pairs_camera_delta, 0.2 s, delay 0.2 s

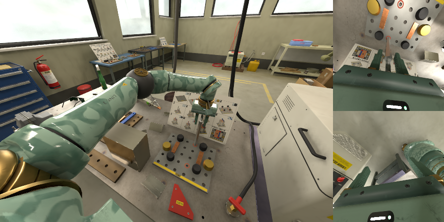R 505 400 61, -1 80 60, -85 31 -43, 110. L 180 63 590, 0 80 60, -94 -21 28, 34. Base. Head 33 37. Camera 608, 0 -80 -60

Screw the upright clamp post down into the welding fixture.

R: position x=+0 y=+0 z=+0 | L: position x=+0 y=+0 z=+0 rotation rx=+0.2 ry=-40.1 rz=-30.2
